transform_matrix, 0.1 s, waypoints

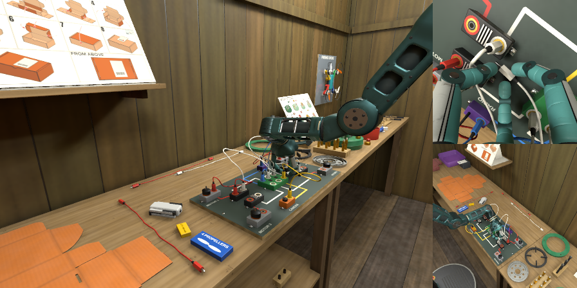R 515 -126 35, 1 -33 -94, -5 94 -33, 23, tips 0 -21 153, 17 10 153, -17 10 152. Base. Camera 83 690 396, 69 -68 -27, -71 -71 -3
matrix: -0.999 -0.049 0.010 0.515 -0.050 0.941 -0.335 -0.126 0.007 -0.335 -0.942 0.035; gripper: 0.023; thumb: 0.000 -0.021 0.153; index: 0.017 0.010 0.153; middle: -0.017 0.010 0.152
base: 0.000 0.000 0.000

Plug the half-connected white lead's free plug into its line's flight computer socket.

matrix: -0.999 -0.042 0.008 0.515 -0.043 0.941 -0.335 -0.126 0.006 -0.335 -0.942 0.040; gripper: 0.024; thumb: 0.000 -0.022 0.153; middle: -0.018 0.010 0.152
